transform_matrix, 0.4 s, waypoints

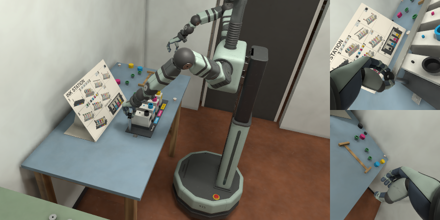R 449 -356 1012, 0 -1 -100, 100 0 0, 30, tips 12 18 104, 18 60 105, 3 61 105, -11 61 102. L 490 360 938, 0 0 -100, -93 36 0, 20, tips 13 -23 104, 21 -56 106, 5 -55 105, -8 -36 47. Base. Camera 38 1474 1864, 18 -78 -59, -96 -28 7
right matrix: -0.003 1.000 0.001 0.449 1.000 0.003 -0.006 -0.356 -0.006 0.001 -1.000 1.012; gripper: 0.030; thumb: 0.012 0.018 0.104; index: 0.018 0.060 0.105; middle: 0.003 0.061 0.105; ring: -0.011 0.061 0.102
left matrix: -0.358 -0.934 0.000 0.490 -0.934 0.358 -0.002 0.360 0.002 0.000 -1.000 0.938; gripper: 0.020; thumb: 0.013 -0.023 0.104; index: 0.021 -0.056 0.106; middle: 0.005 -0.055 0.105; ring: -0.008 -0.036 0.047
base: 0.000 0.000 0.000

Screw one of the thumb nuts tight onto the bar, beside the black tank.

right matrix: -0.003 1.000 0.000 0.450 1.000 0.003 -0.006 -0.356 -0.006 0.000 -1.000 1.012; thumb: 0.013 0.017 0.104; middle: 0.003 0.060 0.105
left matrix: -0.964 -0.267 0.002 0.491 -0.267 0.964 0.001 0.360 -0.003 0.001 -1.000 0.937; gripper: 0.005; thumb: 0.013 -0.035 0.101; index: 0.019 -0.047 0.103; middle: 0.005 -0.050 0.103; ring: -0.008 -0.035 0.047
